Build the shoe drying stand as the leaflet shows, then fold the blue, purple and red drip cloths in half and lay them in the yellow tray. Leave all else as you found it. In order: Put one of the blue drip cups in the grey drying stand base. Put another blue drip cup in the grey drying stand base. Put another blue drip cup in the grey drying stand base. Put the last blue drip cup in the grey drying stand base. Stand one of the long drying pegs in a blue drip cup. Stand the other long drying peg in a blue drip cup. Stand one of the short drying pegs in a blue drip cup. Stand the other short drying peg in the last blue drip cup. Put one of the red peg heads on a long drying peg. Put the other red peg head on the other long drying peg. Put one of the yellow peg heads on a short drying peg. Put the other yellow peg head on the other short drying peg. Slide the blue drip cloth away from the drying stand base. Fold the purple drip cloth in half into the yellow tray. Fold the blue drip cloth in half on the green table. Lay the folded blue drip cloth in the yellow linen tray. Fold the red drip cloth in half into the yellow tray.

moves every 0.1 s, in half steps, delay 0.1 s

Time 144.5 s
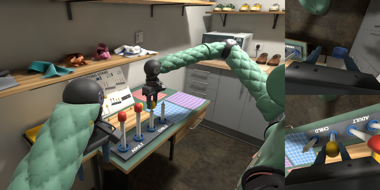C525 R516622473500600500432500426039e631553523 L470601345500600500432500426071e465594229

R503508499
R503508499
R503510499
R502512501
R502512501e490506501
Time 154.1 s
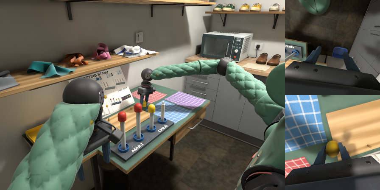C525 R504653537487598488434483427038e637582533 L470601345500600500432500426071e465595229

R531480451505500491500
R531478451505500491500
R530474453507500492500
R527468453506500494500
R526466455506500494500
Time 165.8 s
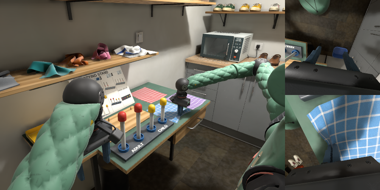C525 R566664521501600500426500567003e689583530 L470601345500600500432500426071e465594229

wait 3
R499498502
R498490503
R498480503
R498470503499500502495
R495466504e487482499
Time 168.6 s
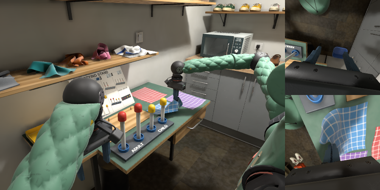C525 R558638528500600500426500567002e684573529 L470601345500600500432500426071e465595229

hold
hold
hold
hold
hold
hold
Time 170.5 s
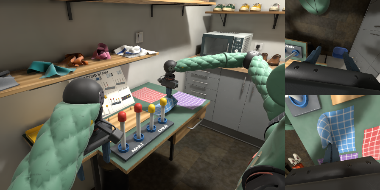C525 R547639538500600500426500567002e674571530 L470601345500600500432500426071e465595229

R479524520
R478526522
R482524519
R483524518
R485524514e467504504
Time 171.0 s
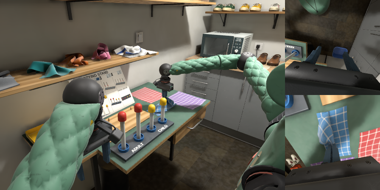C525 R541647544500600500426500567002e666574532 L470601345500600500432500426071e465595229

R487524513
R491522511
R492522509
R493514508
R497506505
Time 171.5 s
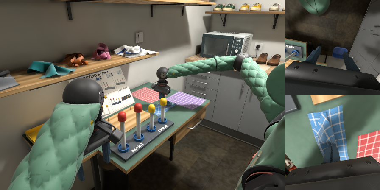C525 R537653547500600500426500567002e662575533 L470601345500600500432500426071e465595229

hold
R503500499
hold
hold
R504492498
R508484495
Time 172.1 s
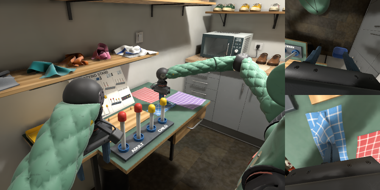C525 R537654548500600500426500567002e661576533 L470601345500600500432500426071e465595229

R511474493
R513464489
R518452485
R522448483e510482494
R522446483e509480493
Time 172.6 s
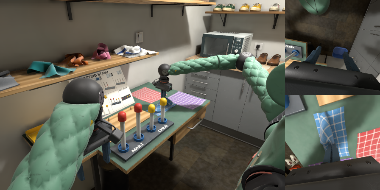C525 R540645545500600500426500567002e665574532 L470601345500600500432500426071e465595229

R520444482
R520444482
R522446483
R526450480
R528452477
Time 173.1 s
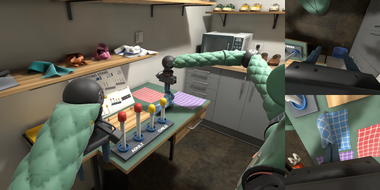C525 R546631540500600500426499567002e671569530 L470601345500600500432500426071e465595229

R530454473e516484493
R531456474
R532456473
R532456473
R532458473
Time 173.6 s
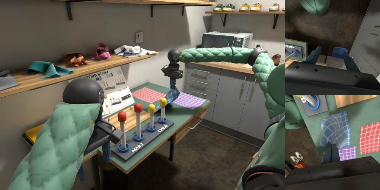C525 R553619533500600501426499567002e679566528 L470601345500600500432500426071e465595229

R532458473
R532460473
R533460471e517490491
R533470471e517490491
R533478471
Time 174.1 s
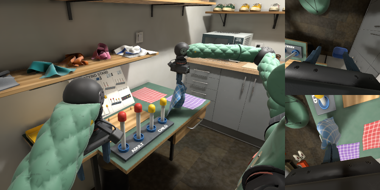C525 R562609525500600501426499567002e687565525 L470601345500600500432500426071e465595229

R530484473
R524486479
R518490485
R512494491
hold
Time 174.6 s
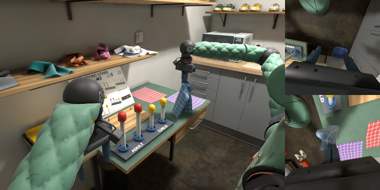C525 R568606520500600501426499567002e693565524 L470601345500600500432500426071e465595229

hold
hold
hold
R502500501
R498504503
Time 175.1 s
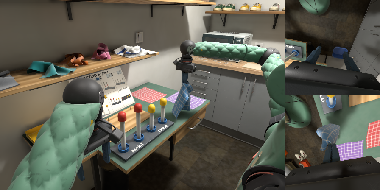C525 R568606519500600500426500567002e694566524 L470601345500600500432500426071e465595229

R493510508
R488516512
R485522514
R484524516
R482526519e474494505
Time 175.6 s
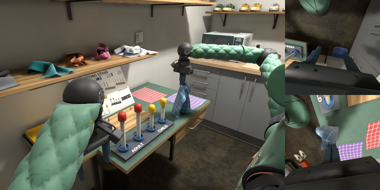C525 R565610522500600500426500567002e691566525 L470601345500600500432500426071e465595229

R480524518e471496506
R480522518e472502509
R482524519
R482524519
R482526519
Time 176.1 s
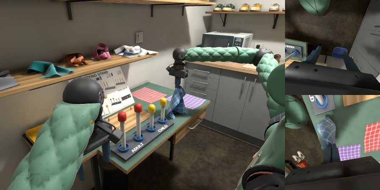C525 R559618528500600500426500567002e686567526 L470601345500600500432500426071e465594229

R480524518
R481526517
R483526518
R484528519
R484528516e471502506
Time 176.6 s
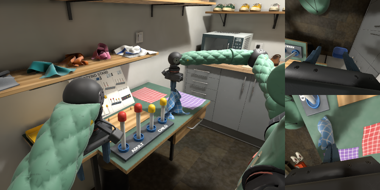C525 R553626533500600500426500567002e680568528 L470601345500600500432500426071e465594229

R484526516
R484526516
R484528516
R486530515
R488530512
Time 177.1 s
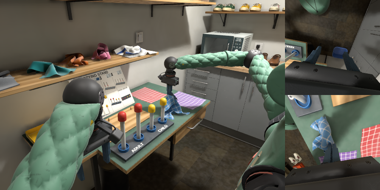C525 R548634538500600500426500567002e675570530 L470601345500600500432500426071e465595229

R494530506
R498524503
R501518503
R501510503e483498502
hold
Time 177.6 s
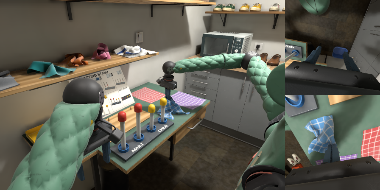C525 R546641539500600500426500567002e672573531 L470601345500600500432500426071e465595229

hold
hold
hold
R503498499
hold
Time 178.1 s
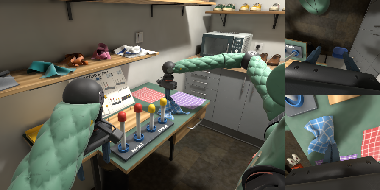C525 R546642540500600500426500567002e672572531 L470601345500600500432500426071e465595229

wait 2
R499500502
R494502506
R488506512
R483510518
R478514522
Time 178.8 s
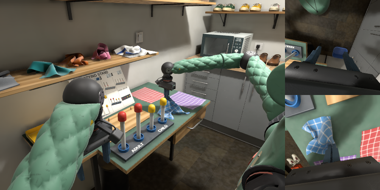C525 R544643541500600500426500567002e670572531 L470601345500600500432500426071e465595229

R475514523
R476514521
R477514524
R477514524
R477514524e457504502
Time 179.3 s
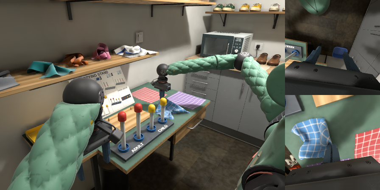C525 R537647547500600500426500567002e662574532 L470601345500600500432500426071e465595229

R477512524
R474510524
R474510524
R474510524
R476508525
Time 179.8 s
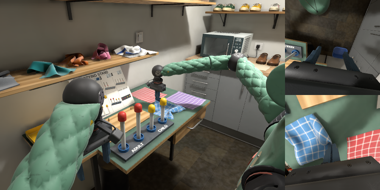C525 R529652555500600500426500567002e653575533 L470601345500600500432500426071e465595229

R474508524
R474508524
R476508525e452506499
R477508524
R481506521
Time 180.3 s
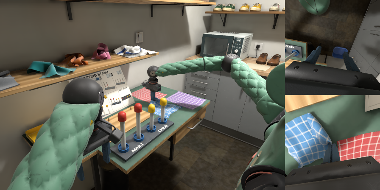C525 R521655562500600500426500567002e644577533 L470601345500600500432500426071e465595229

R486504515
R492502509
hold
hold
hold
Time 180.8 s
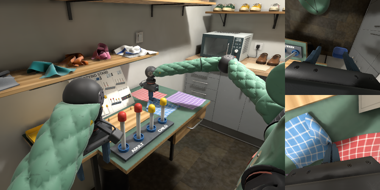C525 R518656565500600500426500567002e639578533 L470601345500600500432500426071e465594229

hold
hold
R509504493
R515512486
R517516482
R516514481
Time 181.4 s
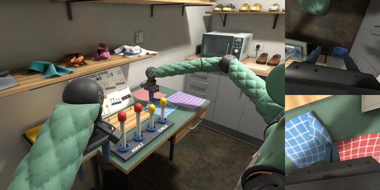C525 R520658563500600500426500567002e641578533 L470602345500600500432500426071e465594229

R517514480
R516514484
R511508490
hold
R503500499
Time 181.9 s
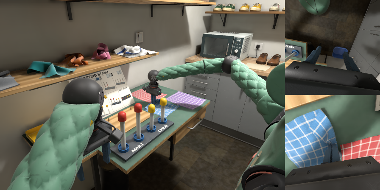C525 R523661559500600500426500567002e645579534 L470601345500600500432500426071e465594229

hold
R504500500500500500540
R504500500500500500540
R502500501500500500540
R502498501500500500535
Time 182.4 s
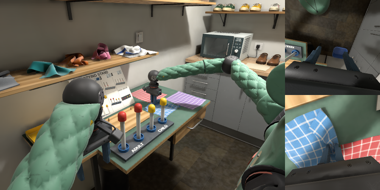C525 R523662559500600500426500567026e645580534 L470601345500600500432500426071e465594229

hold
R503496499
hold
hold
R503484499
R503468502
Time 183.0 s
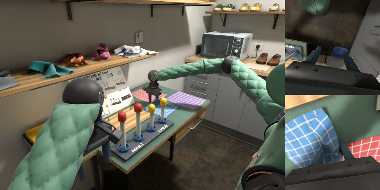C525 R523661559500600500426500567050e645580534 L470601345500600500432500426071e465594229

R505446503e491480495
R510434503500500500497
R530440513
R555460525
R570474532
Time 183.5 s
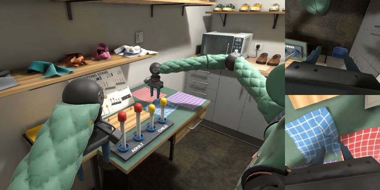C525 R528648561500600500426500567047e649574533 L470602345500600500432500426071e465595229

R571474533e547500500
R571478530496500502500e549504499
R571484525491500507497e556516500
R574488525489500510500e566524499
R575492523486500512500e567528497
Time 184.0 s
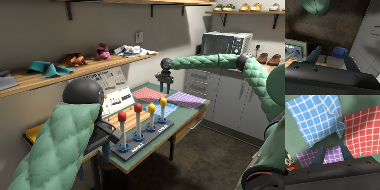C525 R547643569496600496426500567044e667576532 L470601345500600500432500426071e465595229

R572494519486500512500e562532497
R568494519486500512500e556530496
R554494515488500509500e540522496
R534496509492500505500e517514498
R517496503496500502500e503502499
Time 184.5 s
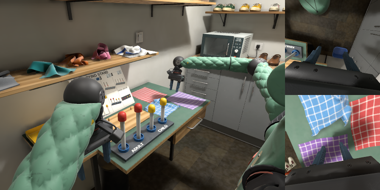C525 R563642574486598484426500567044e686583530 L470601345500600500432500426071e465595229

Re495500501
hold
hold
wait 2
R499496497
hold
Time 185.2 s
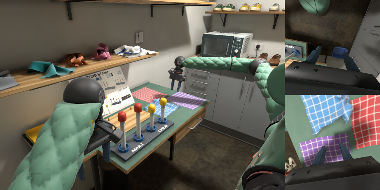C525 R565642575485597483426500567044e688583530 L470601345500600500432500426071e465594229

hold
hold
B500498500
B500493500
B500485500
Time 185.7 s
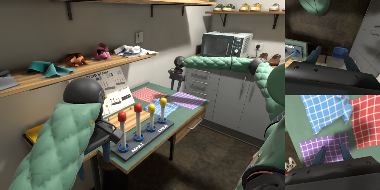C525 R565641575485598484426500567044e688583530 L470601345500600500432500426071e465594229

B500476501
R505500503 B500469501
B500462500
B500455500
B500450501
